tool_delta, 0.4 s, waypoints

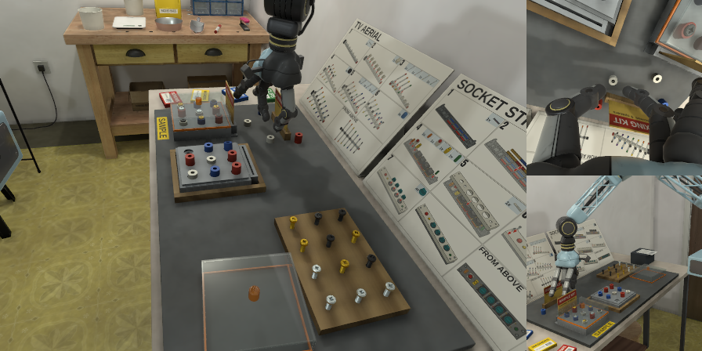R 52 397 747, -3 100 4, -56 -5 83, 29, tips 0 -27 176, 30 124 157, 0 25 178, -30 122 159. Camera 483, 5 61 79, 100 -7 0

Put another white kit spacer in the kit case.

R498498541500500497501t500500500i500500500m500499500r500503497
